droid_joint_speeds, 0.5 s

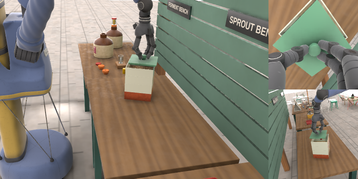R joints -18 140 23 101 -72 45 105, 691 -481 252, 3 2 -100, 92 39 4, 18, tips 0 -21 176, 15 20 178, -15 19 178. Torso joints 444. Base. Camera 290 -1808 706, 23 87 -43, 97 -24 4

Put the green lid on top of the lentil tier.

[-0.02, -0.05, 0.06, 0.11, 0.05, -0.06, 0.15, 0.98, 0.000, 0.000, 0.000, 0.000, 0.000, 0.000, 0.000, 0.000, 0.000, 0.000, 0.000, 0.000, 0.000]
